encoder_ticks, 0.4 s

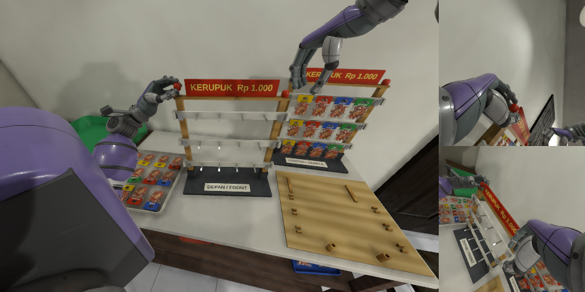R joints 134 -4 -62 49 92 -83 -14, 564 146 1178, 0 0 -100, 34 94 0, 30, tips 15 24 124, 21 69 125, 3 69 125, -12 70 121. L joints 28 34 53 97 132 -56 5, 420 469 1143, 48 -83 27, -68 -55 -48, 17, tips 15 -28 124, 24 -62 125, 6 -60 125, -10 -43 56. Torso joints 385. Base. Head 42 38. Camera 165 58 1277, 59 53 -62, 67 -74 0
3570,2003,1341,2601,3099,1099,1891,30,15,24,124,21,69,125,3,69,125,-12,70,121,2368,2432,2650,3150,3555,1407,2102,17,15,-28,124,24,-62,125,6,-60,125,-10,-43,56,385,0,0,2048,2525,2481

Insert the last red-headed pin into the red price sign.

3570,2002,1341,2600,3099,1099,1891,30,15,24,124,21,70,126,3,70,125,-13,70,122,2368,2431,2650,3148,3555,1405,2099,16,16,-28,124,24,-62,125,6,-60,125,-10,-42,56,385,0,0,2048,2525,2481
